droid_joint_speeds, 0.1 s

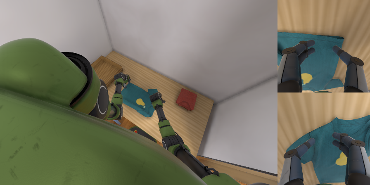R joints -43 12 69 -33 -55 -123, 481 89 46, 0 0 -100, -100 1 0, 46, tips 0 -32 145, 12 31 146, -12 31 146. L joints 35 5 79 28 -53 133, 484 453 48, 0 0 -100, 100 -1 1, 46, tips 0 32 145, 12 -31 146, -12 -31 146. Torso joints 774. Base. Camera 86 37 960, 38 25 -89, 55 -84 0

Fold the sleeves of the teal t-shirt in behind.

[-0.01, 0.05, -0.26, -0.09, 0.17, 0.15, 0.63, 0.000, 0.000, 0.000, 0.000, 0.000, 0.000, 0.000, 0.000, 0.000, 0.02, 0.02, -0.20, 0.08, 0.15, -0.13, 0.63, 0.000, 0.000, 0.000, 0.000, 0.000, 0.000, 0.000, 0.000, 0.000, 0.000, 0.000, 0.000, 0.00]
